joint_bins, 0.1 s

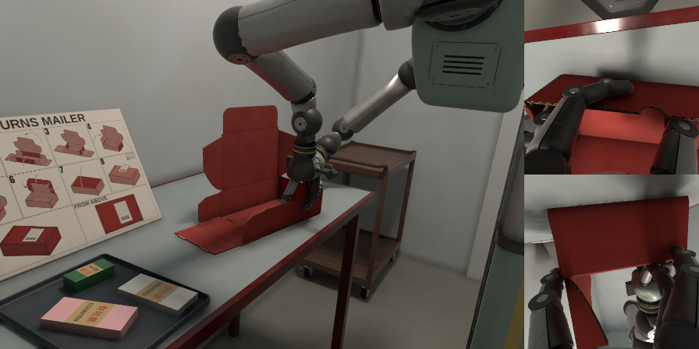R joints 51 57 -99 85 -8 50 -48, 457 -146 81, 3 96 -27, -100 4 6, 112, tips 0 -75 145, 23 80 144, 0 55 151, -23 74 147. L joints 77 5 -111 97 -64 -17 78, 387 -56 37, 2 -9 -100, 21 97 -8, 126, tips 0 81 142, 23 14 129, 0 -65 150, -23 -64 150. Torso joints 818. Base. Camera -17 865 407, 48 -83 -28, -86 -51 6

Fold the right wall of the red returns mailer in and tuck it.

128 127 128 126 128 129 128 224 128 128 128 128 130 128 128 128 128 128 128 128 128 128 128 128 128 128 128 255 128 128 128 128 125 129 128 129 129 128 128 128 128 128 128 128
